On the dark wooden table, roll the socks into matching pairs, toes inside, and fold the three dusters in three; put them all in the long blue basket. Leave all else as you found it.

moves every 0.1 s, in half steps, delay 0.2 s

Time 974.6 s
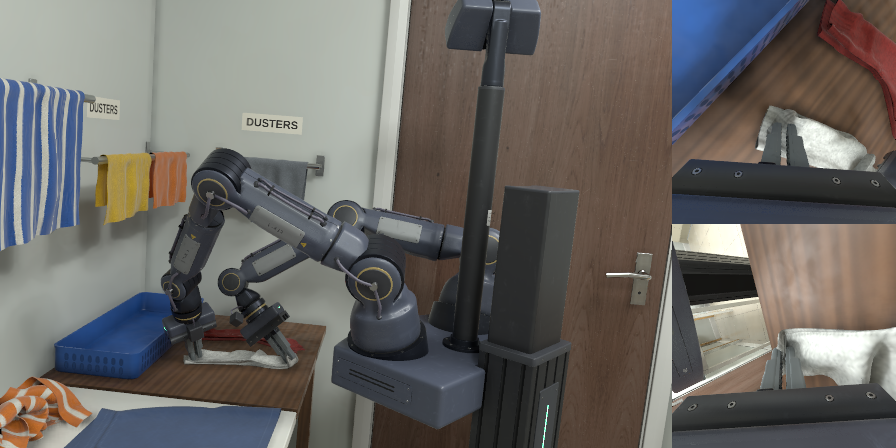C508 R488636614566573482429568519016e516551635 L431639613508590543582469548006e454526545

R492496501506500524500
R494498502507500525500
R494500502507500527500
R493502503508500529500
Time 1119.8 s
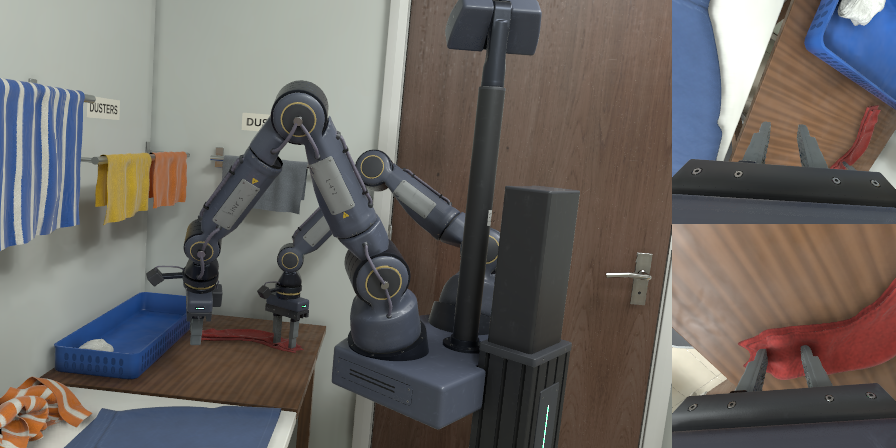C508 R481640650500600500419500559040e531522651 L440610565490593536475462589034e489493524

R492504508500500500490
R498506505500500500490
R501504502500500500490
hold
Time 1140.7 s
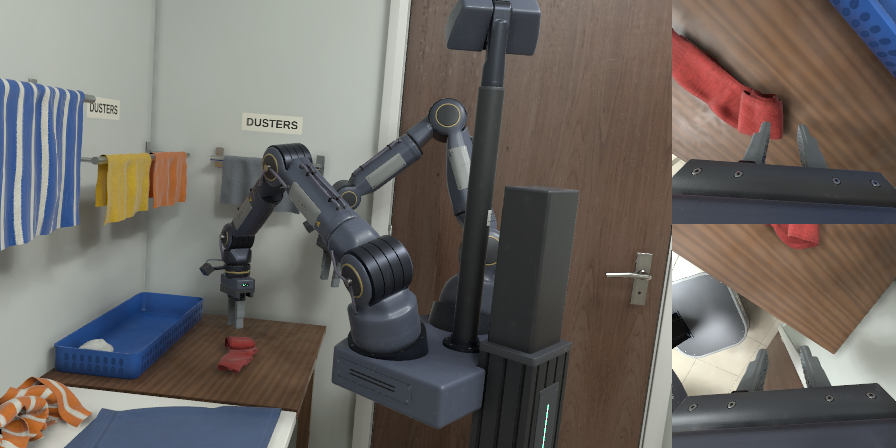C508 R507596648490599514444483581040e572487644 L449629646504600494447507585034e479520599

L509512490495492498500
L509514490494490496500
L511518489494492496500
L507522491494494496500
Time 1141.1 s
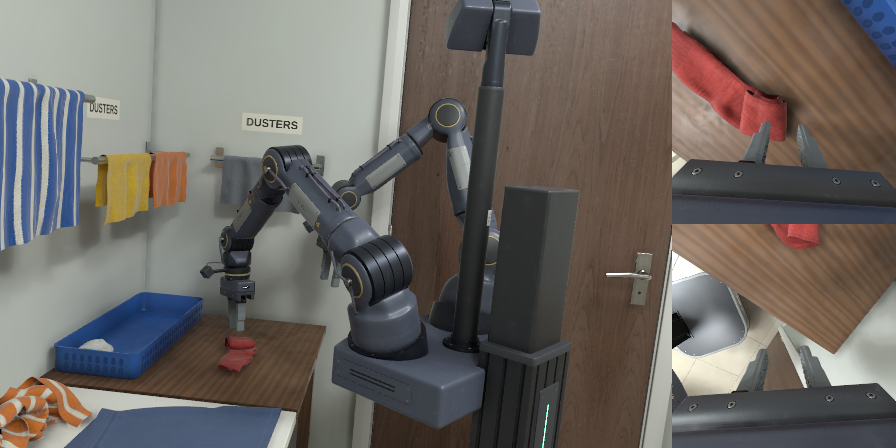C508 R507596648490599514444483581040e572487644 L450631645507599491444511582034e479521600

L505524496
L501526497497498499500
L502522499
L502518499
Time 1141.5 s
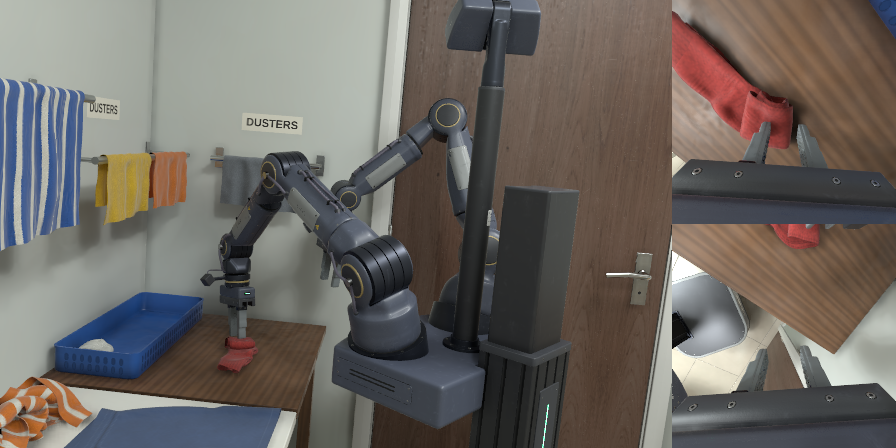C508 R507596648490599514444483581040e572487644 L451636644509599488442514580034e478524602

L502508499
hold
hold
hold
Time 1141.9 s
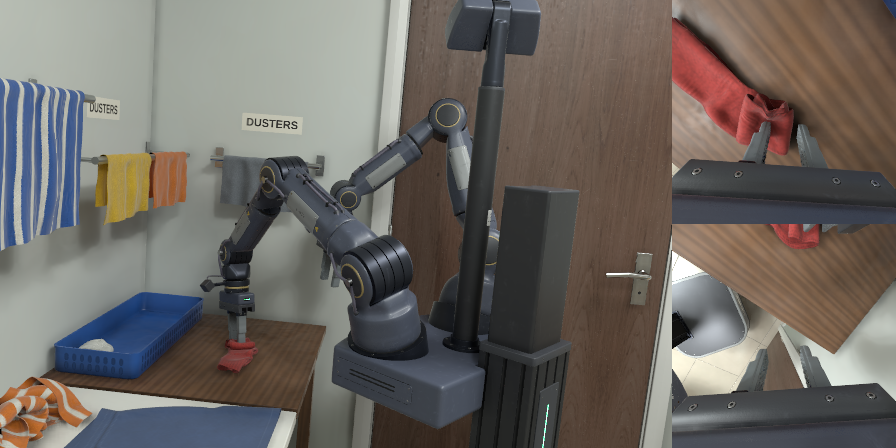C508 R507596648490599514444483581040e572487644 L451639644509599488442515580034e478527603

L502502499
hold
L501504497
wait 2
L502504499
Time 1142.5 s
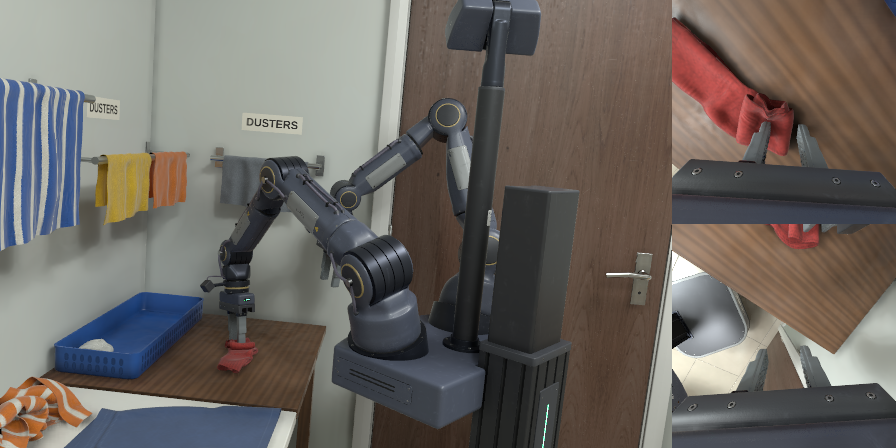C508 R507596648490599514444483581040e572487644 L451639644509599488442515580034e478527603

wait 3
L501504497500500500500
hold
hold
L504504498
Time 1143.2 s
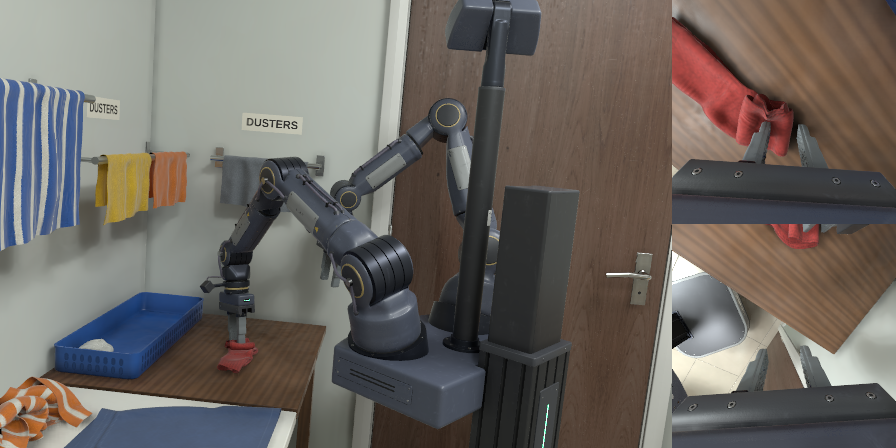C508 R507596648490599514444483581040e572487644 L451640644509599488442515580034e478528603

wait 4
L503504497500500500467
L506504493
L509504490
L512504486
L510502487
L507502491
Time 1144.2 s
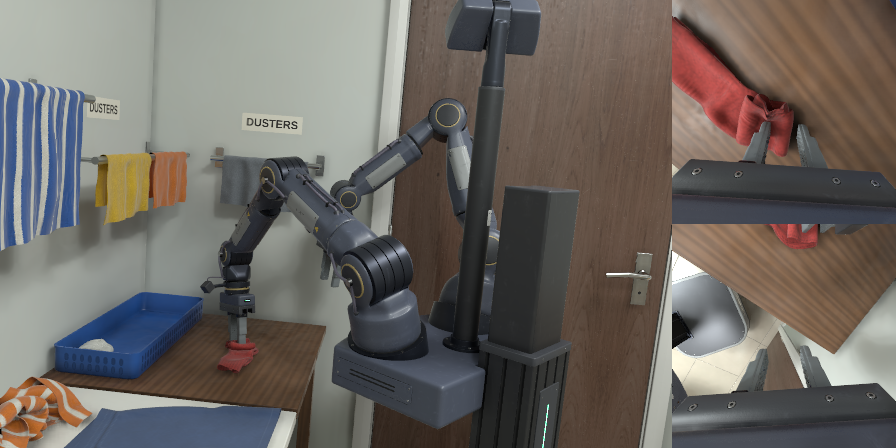C508 R507596648490599514444483581040e572487644 L451640643509599488442515580033e478527603

R500500500 L504504494
hold
hold
hold
